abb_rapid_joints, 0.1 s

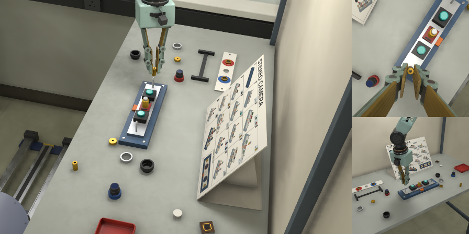R joints -39 43 105 -14 34 116, 640 436 925, 6 -12 -99, -91 -42 0, 15. Torso joints 165. Base. Camera 889 -829 1851, -9 74 -67, 98 19 8
MoveAbsJ [-39.0,43.0,105.4,-13.6,34.3,115.5], vmax, fine, tool0;
g_MoveTo 14.5;
Set_torso [165.0];
Set_base [0.0,0.0,0.0];

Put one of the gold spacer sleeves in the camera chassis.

MoveAbsJ [-39.0,43.2,105.5,-13.7,34.1,115.7], vmax, fine, tool0;
g_MoveTo 0.0;
